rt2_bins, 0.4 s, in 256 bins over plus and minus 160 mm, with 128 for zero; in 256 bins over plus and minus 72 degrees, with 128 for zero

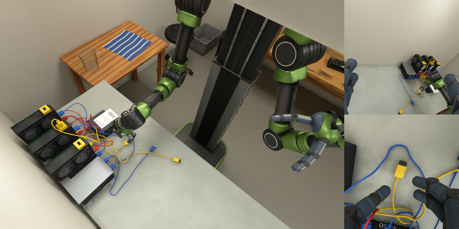R 537 -212 948, 1 0 -100, -35 93 0, 33, tips 0 -26 146, 12 24 147, -12 25 147. L 367 352 1425, 81 -50 -29, -40 -85 34, 126, tips 0 75 145, 12 -74 147, -12 -74 147. Base. Camera 804 247 1934, -46 -32 -83, -65 76 7

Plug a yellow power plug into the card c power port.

0 128 128 129 128 128 128 188 128 128 128 128 128 128 128 128 128 128 128 128 128 128 128 0 128 128 128 128 128 128 128 128 128 128 128 128
